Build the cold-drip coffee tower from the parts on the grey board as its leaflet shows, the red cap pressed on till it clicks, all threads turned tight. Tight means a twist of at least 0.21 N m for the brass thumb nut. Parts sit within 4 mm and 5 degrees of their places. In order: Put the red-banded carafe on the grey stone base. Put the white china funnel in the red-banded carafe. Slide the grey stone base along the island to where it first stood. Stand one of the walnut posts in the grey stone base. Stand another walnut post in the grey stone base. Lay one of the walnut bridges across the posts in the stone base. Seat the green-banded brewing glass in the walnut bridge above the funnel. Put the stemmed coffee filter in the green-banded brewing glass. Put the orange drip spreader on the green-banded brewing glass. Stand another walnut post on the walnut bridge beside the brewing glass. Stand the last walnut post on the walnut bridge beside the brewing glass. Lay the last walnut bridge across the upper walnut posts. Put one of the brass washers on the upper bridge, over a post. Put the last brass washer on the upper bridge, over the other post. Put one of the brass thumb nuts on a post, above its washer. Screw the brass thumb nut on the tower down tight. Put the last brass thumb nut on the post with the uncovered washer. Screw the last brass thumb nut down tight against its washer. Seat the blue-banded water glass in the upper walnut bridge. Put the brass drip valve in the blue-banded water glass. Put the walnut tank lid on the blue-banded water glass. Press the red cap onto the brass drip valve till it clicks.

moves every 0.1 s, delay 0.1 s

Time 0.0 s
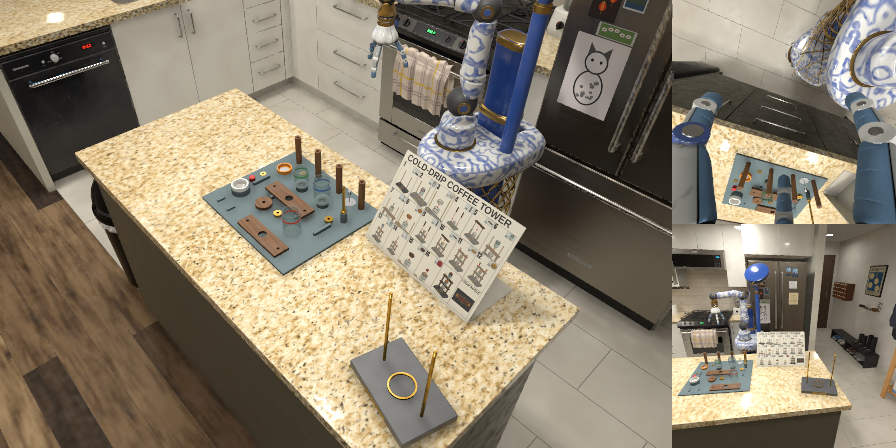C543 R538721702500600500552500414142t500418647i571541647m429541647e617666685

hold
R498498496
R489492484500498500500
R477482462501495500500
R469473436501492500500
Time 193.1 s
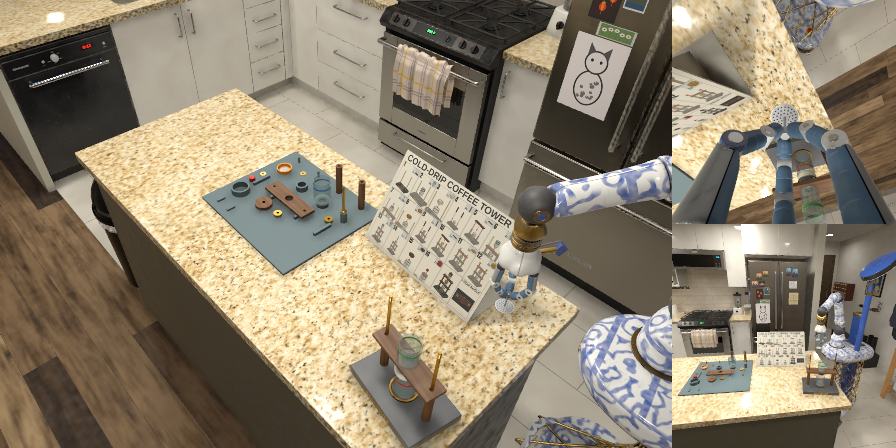C543 R590730445500600499466499406007t500490646i511506646m489507646e669650441

B518546447
B514538457
B510528468
B506516481
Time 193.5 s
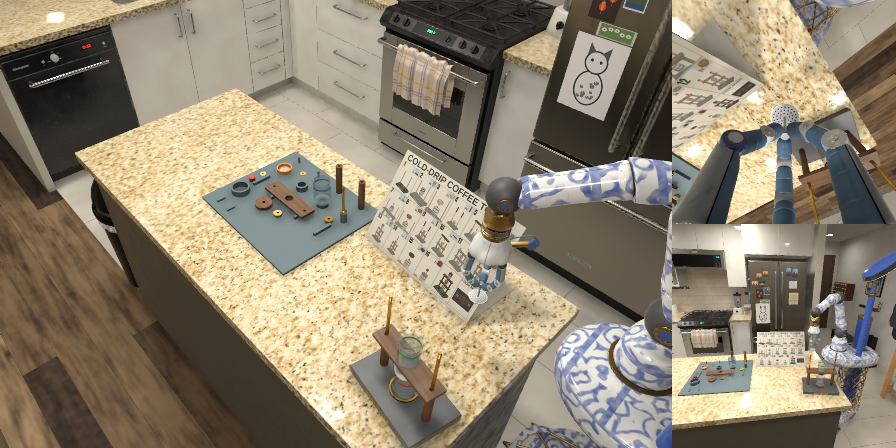C543 R575730453500600499451499413007t500490646i511506646m489507646e654650436

hold
hold
hold
hold
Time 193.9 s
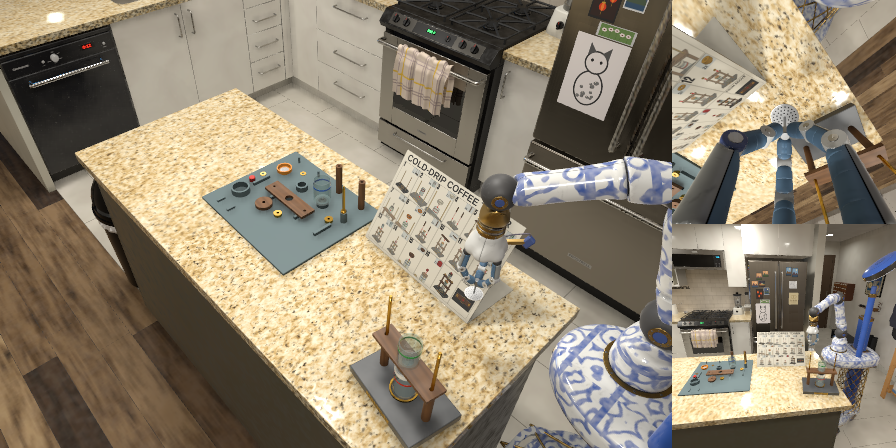C543 R574730455500600499449499414007t500490646i511506646m489507646e651650435

hold
hold
hold
hold
R493497494500498500500
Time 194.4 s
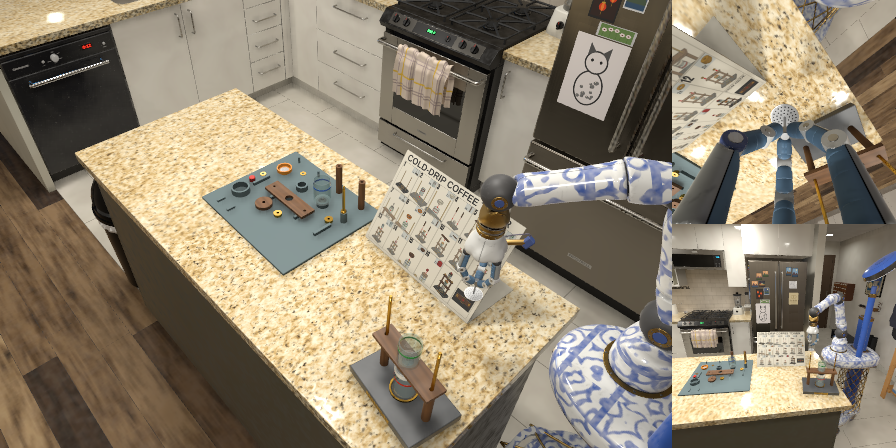C543 R574730455500600499449499414007t500490646i511506646m489507646e651650435

R484493486500495500500
R473488476500491500500
R465484468500487500500
R459482463500483500500
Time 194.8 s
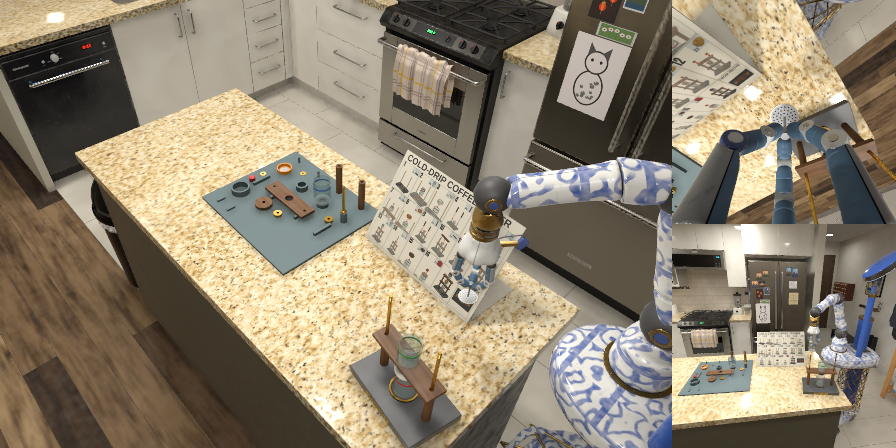C543 R568727449500600499455499411007t500490646i510506646m489507646e646652436

R455481459499481501500
R454482457499481501500
R454485457500482501500
R457492460500484501500
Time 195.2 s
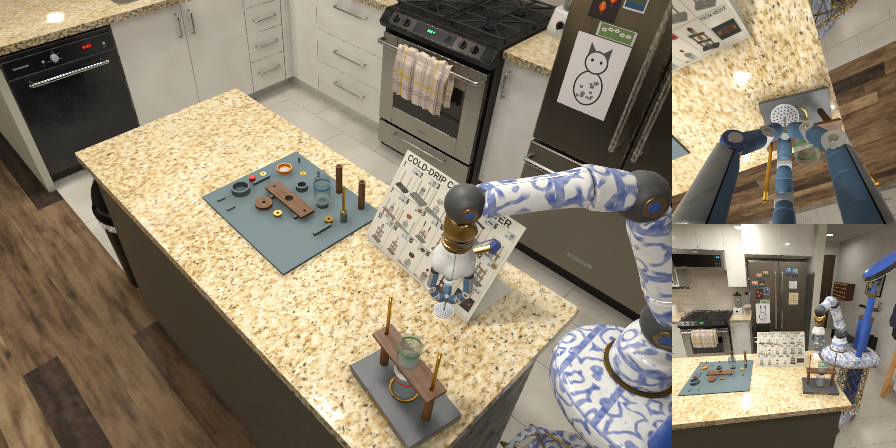C543 R550719433501600499479499402007t500490646i510506646m489507646e630659439

R462499465499487501500
R473506475499492501500
R484510485500495501500
R493507493i493496497m509495495
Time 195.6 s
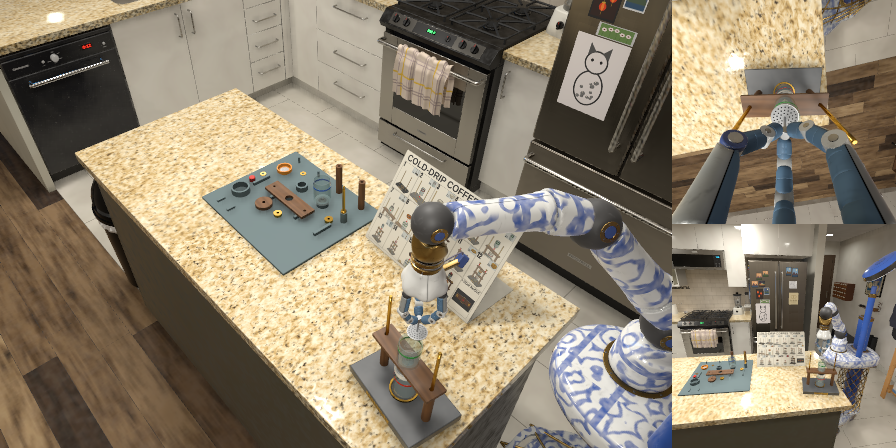C543 R534718419501600499498499400007t500490646i510506646m489507646e612671433

hold
R499500500
hold
R500500500
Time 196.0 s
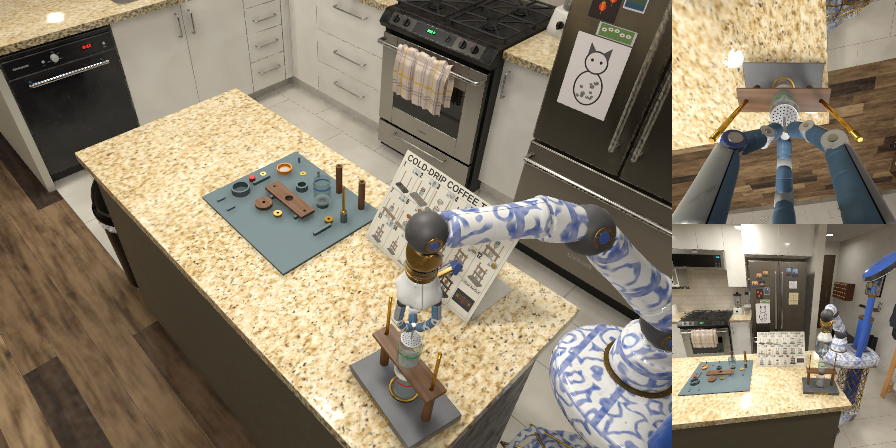C543 R532720417500600499500499400007t500490646i511506646m489506646e610672432

hold
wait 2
R500501500
R501503500
R502505500
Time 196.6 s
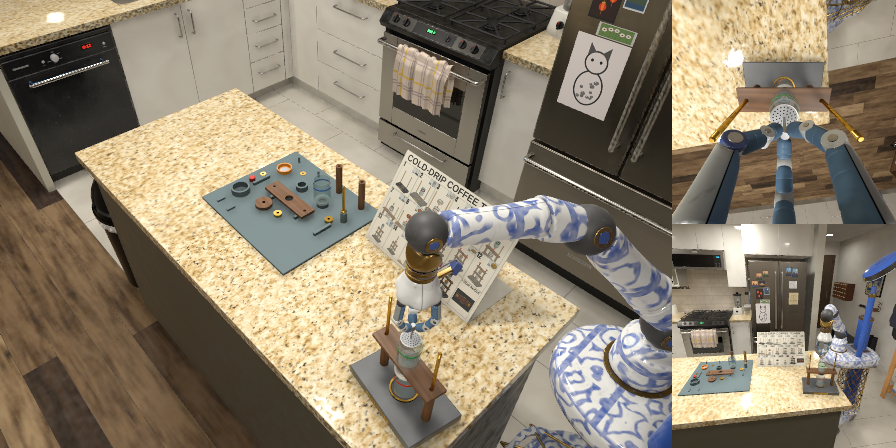C543 R532721417500600499500499400007t500490646i511506646m489506646e610672432

R502505500
R500505500
R500505500
R500505500
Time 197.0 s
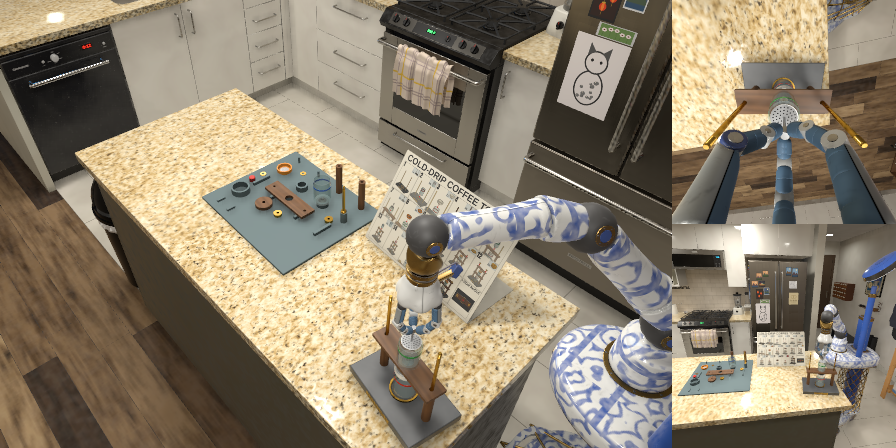C543 R532722417500600499500499400007t500490646i511506646m489506646e611672433

R501504500
hold
hold
hold
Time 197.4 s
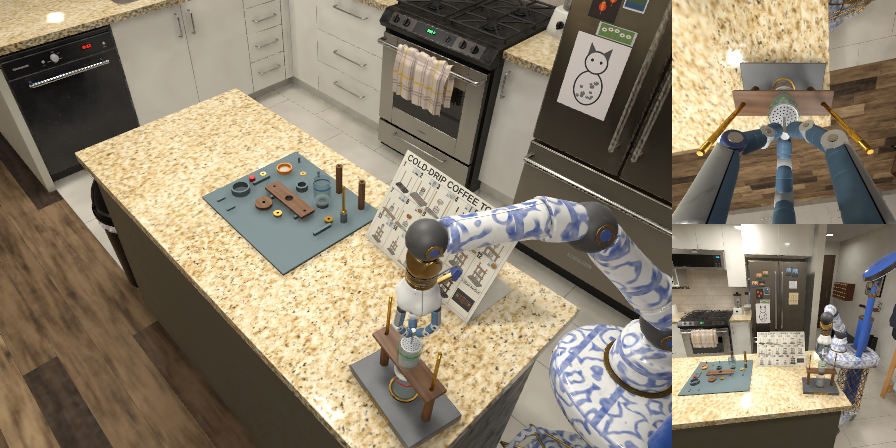C543 R532725417500600499500499400007t500490646i511506646m489506646e611671433

R500505500
R500511500
R500514500
R500514500
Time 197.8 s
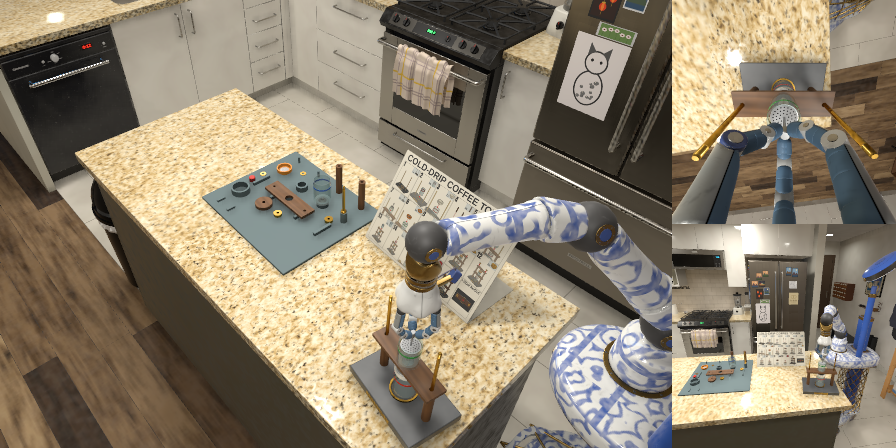C543 R532727417500600499500499400007t500490646i511506647m489506646e611671434

R500512500
R500511500
R500507500
hold
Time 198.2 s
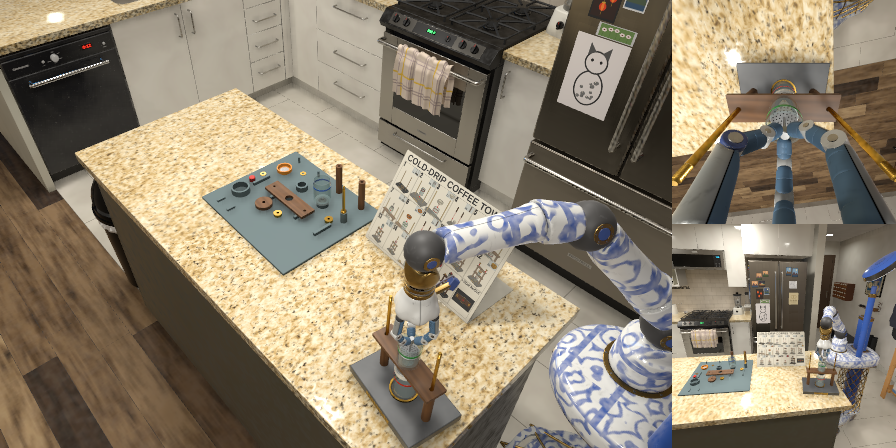C543 R532732417500600499500499400007t500490646i511506647m489506646e611672435

hold
Ri492495495
hold
R501501500
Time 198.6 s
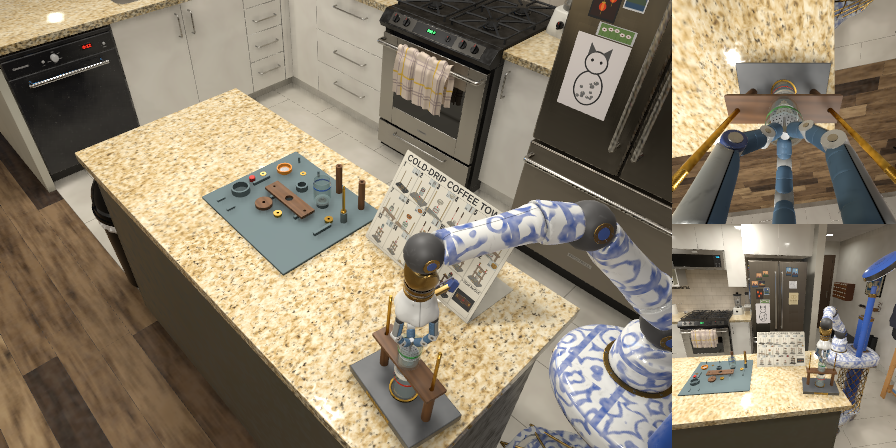C543 R532733417500600499500499400007t500490646i511506646m489506646e611672435

R501503500
R501504500
R500505500500500499500
hold
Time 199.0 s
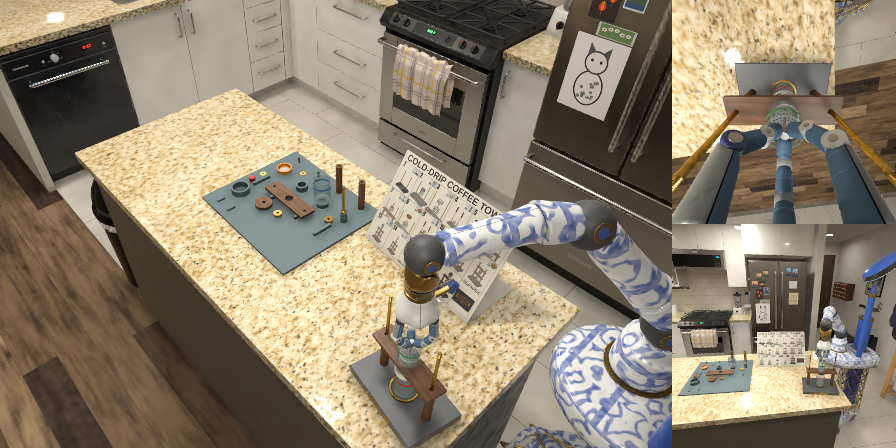C543 R532735417500600499500499400007t500490646i511506646m489506646e611671435

hold
hold
Rt500504498i494497497m507497496
Rt500501499i498499499m502499499
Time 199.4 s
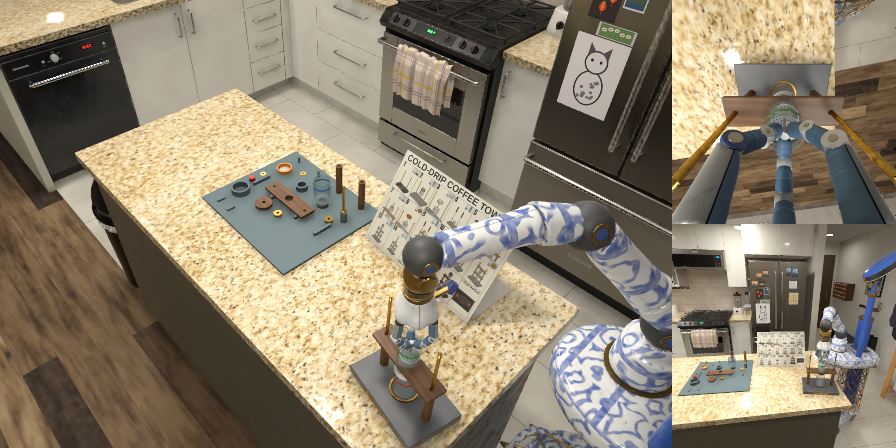C543 R532735417501600499500499400007t500490646i511506646m489506646e611672435

Rt500499500i501500500m499500500
Rt500499500i501501500m499501500
Rt500498500i502501500m499501500
Rt500498500i502501500m498501500
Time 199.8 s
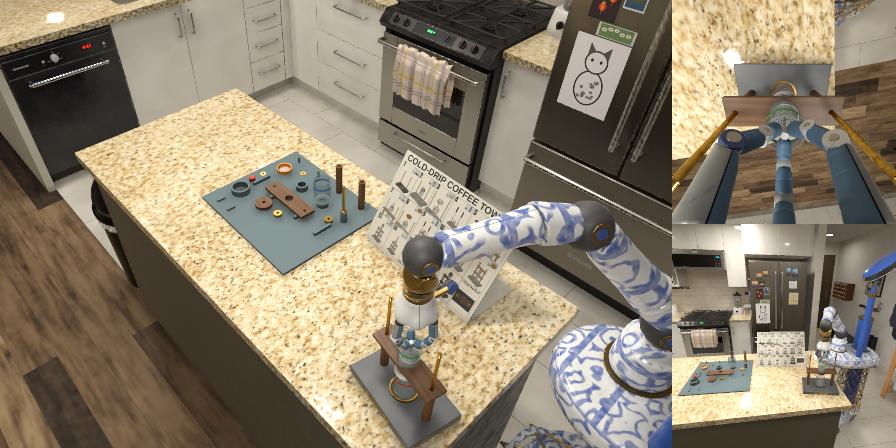C543 R532735417501600499500499400010t500488647i512507646m488507647e611672435

Ri502501500m498501500
Ri503502500
Rt500499500m498502500
R500498500
R500491500t500498500i503502501m498502500
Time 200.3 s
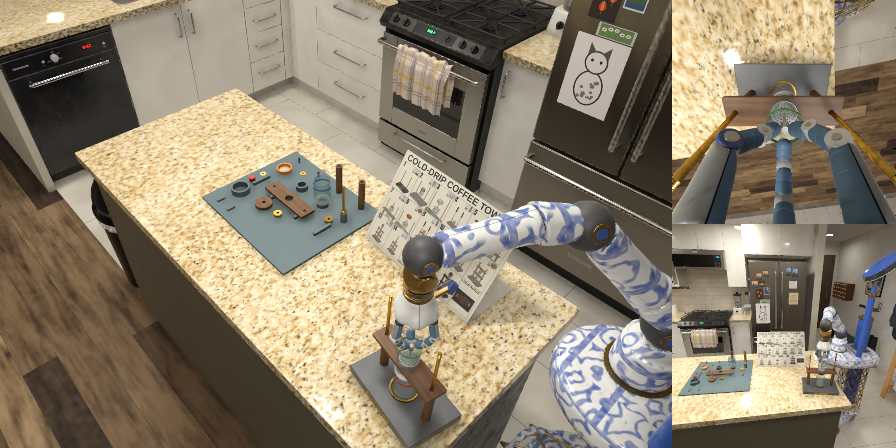C543 R532735417501600499500499400012t500487646i513507645m487508646e611672435

R501484501t500495500i504502501m496502500
R506483506500501500500t500490500i508504501m492504500
R513485513500503500500t500485500i512507500m488506500
R523485524500506500500t500483500i515509500m485508500
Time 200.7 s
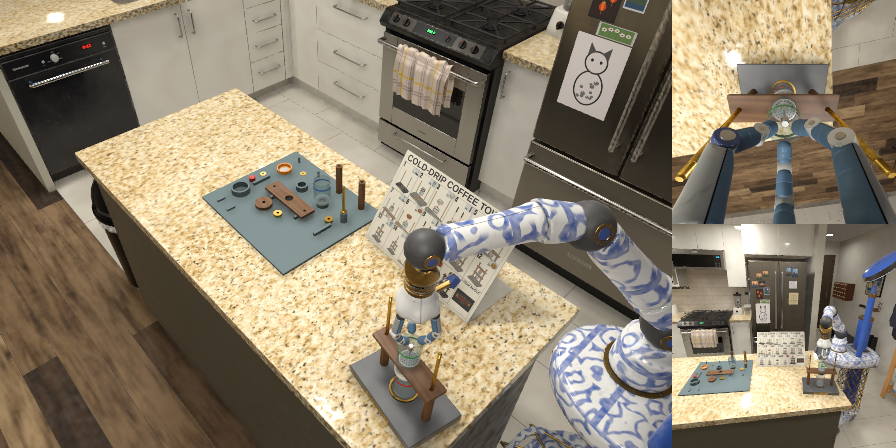C543 R533731417501600499500499400019t500483646i516509646m484510646e612671435

R532484533501509500500t500482500i516509500m484509500
R540483540501512500500i511506500
R545483545501513499500m494504500
R546484547501514499500
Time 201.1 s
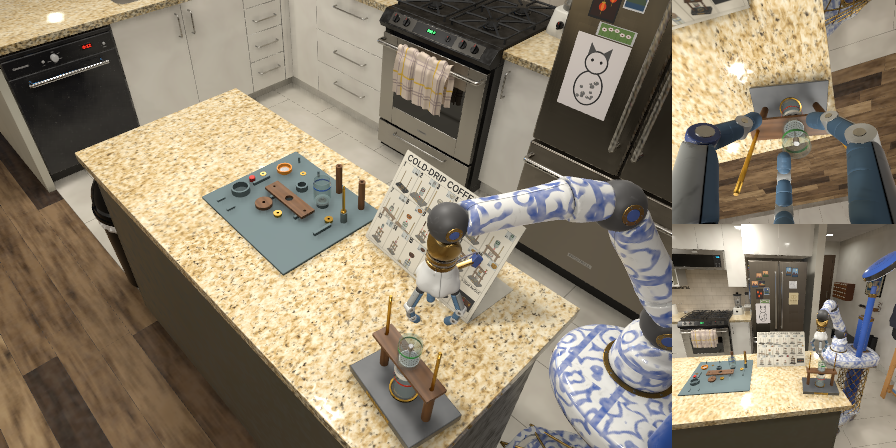C543 R546724430500600500487500401061t500461647i534519647m466519646e626661439

R547485547501515499500
R547487547501515499500
R547489548501516499500
R547491549501517499500
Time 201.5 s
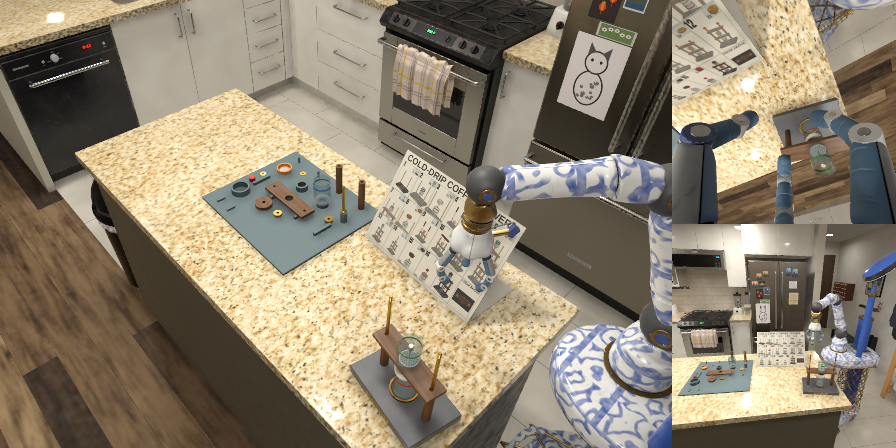C543 R563718447500600500469500405066t500459646i536520646m465521646e646652437

R548492549502517499500
R548494549502517499500
R548495548501517499500
R547497549501518499500
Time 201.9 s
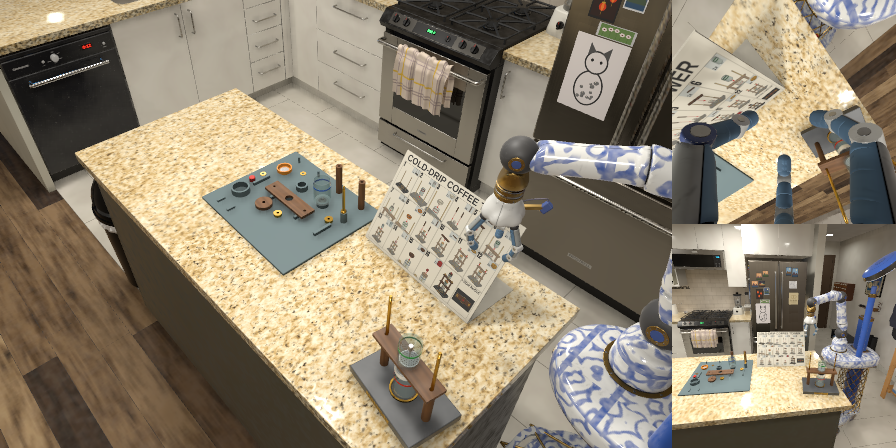C543 R585714469500600502445502417066t500459646i536520646m465521646e658649431

R548499549502518499500
R548502548502518499500
R547503548502519500500
R547505549502519500500
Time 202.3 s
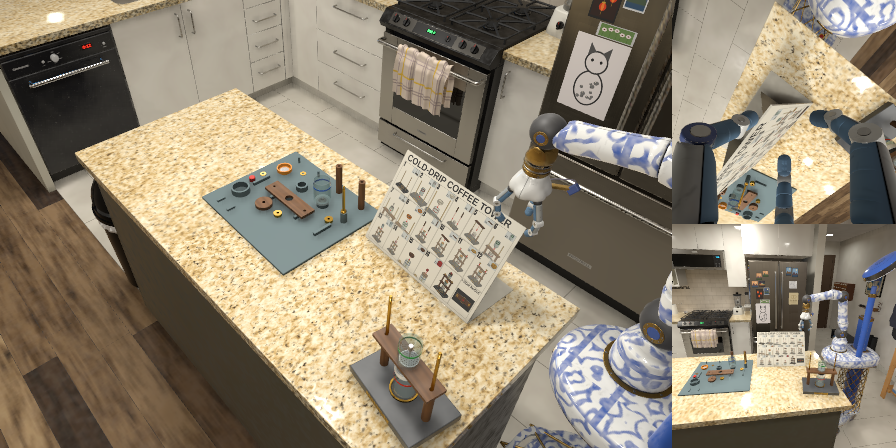C543 R603714486501600503428502431066t500459646i536520646m465521646e663648430

R547507548502519500500
R547510548502518500500
R547511548502518500500
R547514548502518500500
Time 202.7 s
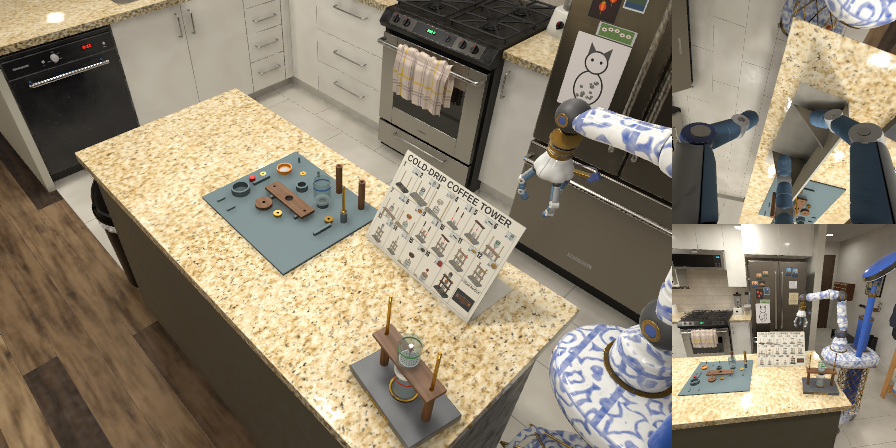C543 R626717508501600505410503456066t500459646i536520646m465521646e664648434

R546516548502518501500
R545518547502518501500
R544520547502518500500
R544522547502517500500
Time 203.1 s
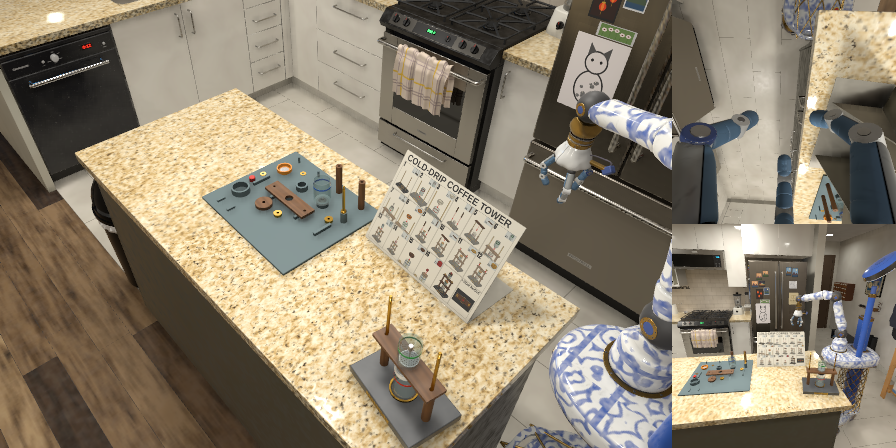C543 R645723528500600506402501481066t500459646i536520646m465521646e664651446

R544524547502516501500
R543527546502516501500
R542529546503515501500
R541530546503514500500
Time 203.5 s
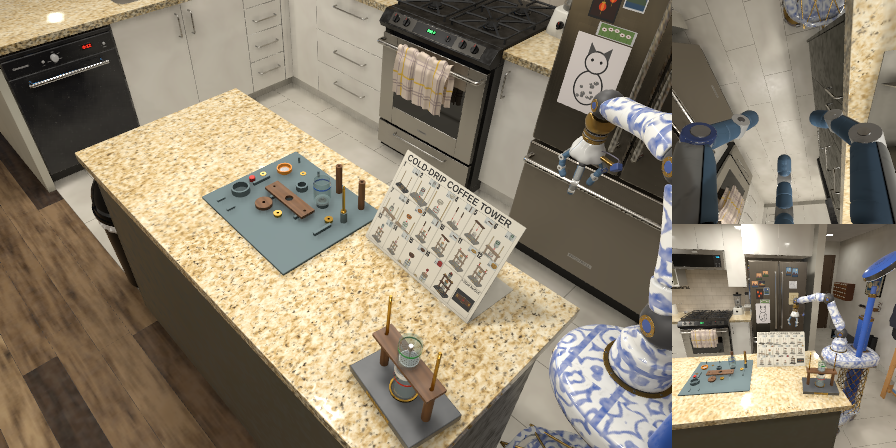C543 R664733547501600507400500505066t500459646i536520646m465521646e666657463

R540532546502514501500
R539534546502513501500
R538534545502511501500
R533532541502509500500
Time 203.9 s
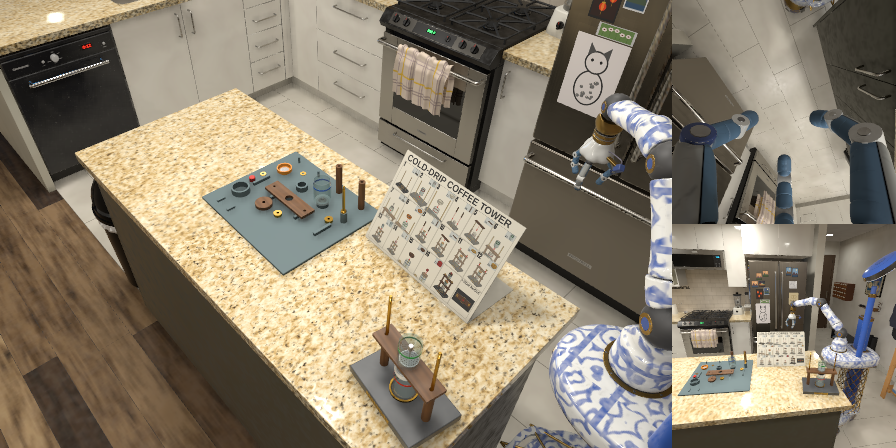C543 R679744563501600508403499522066t500459646i536520646m465521646e671671481

R528529536502507500500
R520522528502504500500
R512514519
R505507510
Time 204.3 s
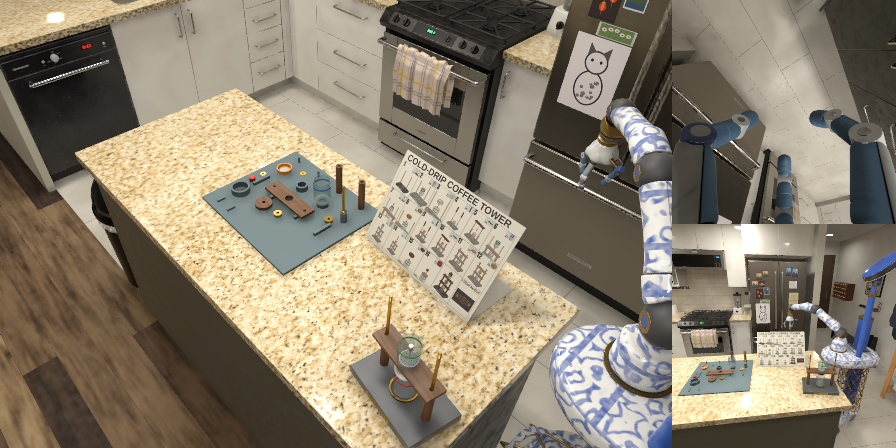C543 R692757579501600509406498534066t500459646i536520646m465521646e678689495

hold
hold
hold
B500499502
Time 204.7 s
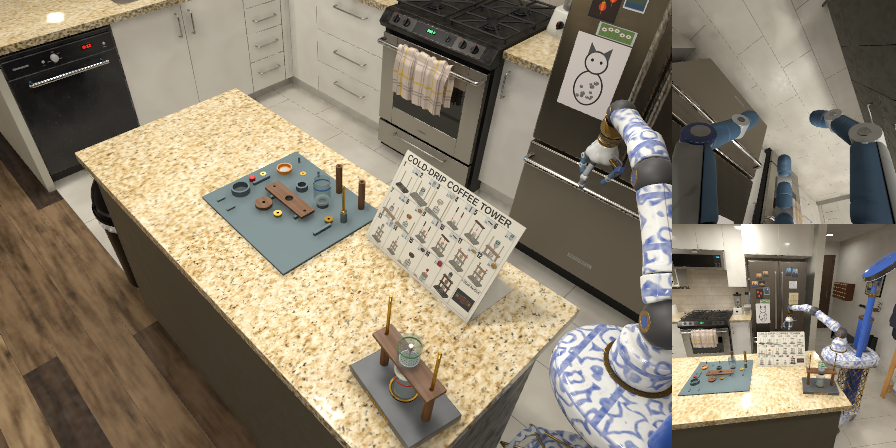C543 R695759582501600510406498534066t500459646i536520646m465521646e679692497

B499495507
B497489515
B495483523
B494478531
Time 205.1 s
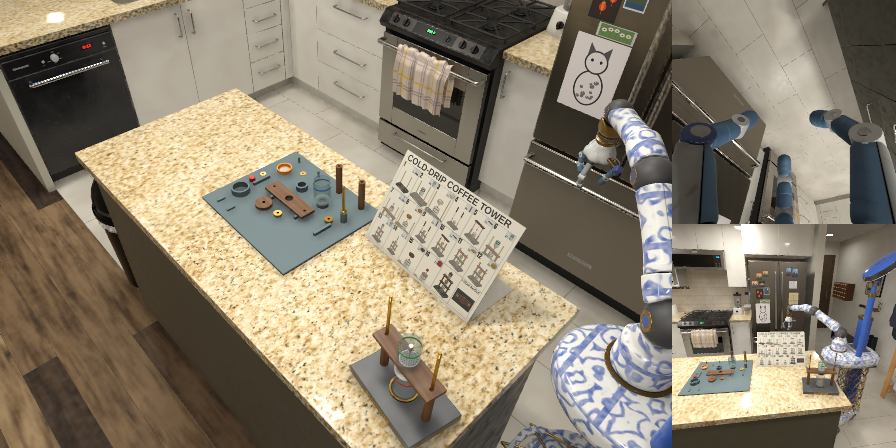C543 R693759583501599510406498533066t500459646i536520646m465521646e679692497

B493473538
B493469545
B492464550
B491460555
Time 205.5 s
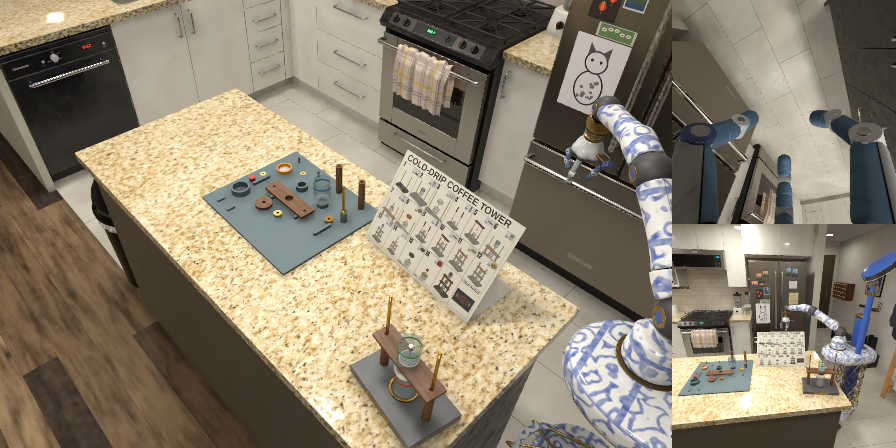C543 R684759589500599510402498522066t500459646i536520646m465521646e680692502

B490457560
B490455564
B490453565
B489451567
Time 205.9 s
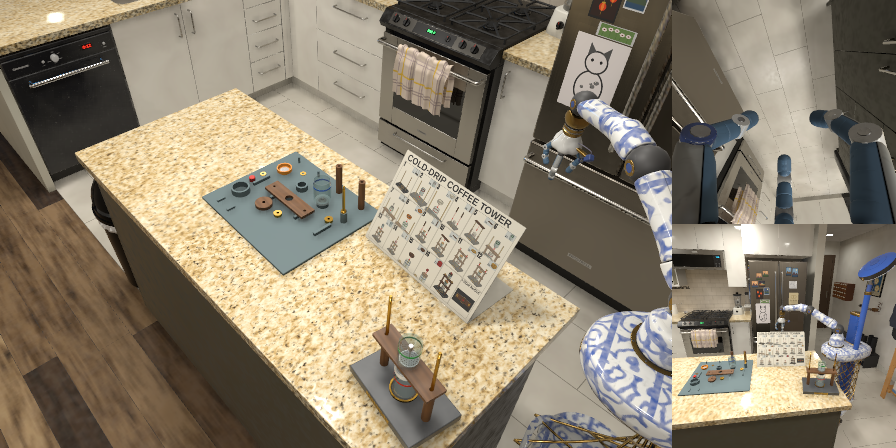C543 R669759596498599510400498505066t500459646i536520646m465521646e680692510

B489452568
B489452568
B490453566
B490454563
